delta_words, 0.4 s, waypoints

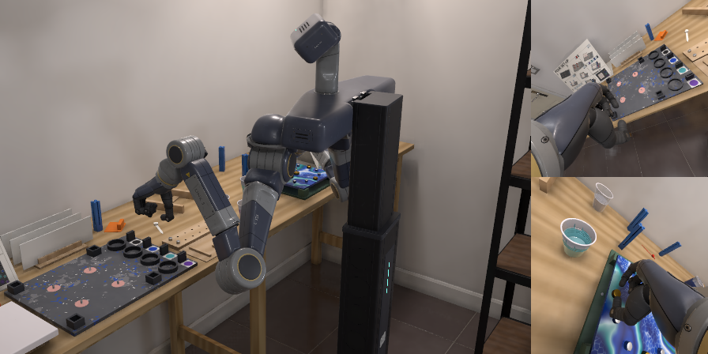R 71 879 2241, 0 100 0, -71 0 71, 12, tips 17 27 107, 19 64 108, 6 45 63, -10 43 56, -22 42 51. L -276 660 1389, 0 100 0, 88 0 -48, 15, tips 17 -26 107, 17 -68 108, 6 -44 74, -10 -40 66, -21 -39 60. Base. Camera 934, 0 36 93, 100 0 0

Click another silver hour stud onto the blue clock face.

R left 50 up 40 near 70 ccw 9 open 2t500500500i499502500m500499509r500497508l501498506 L right 0 tipaway 0 open 1t500500500m500500499r500500500l500500500 B500500500
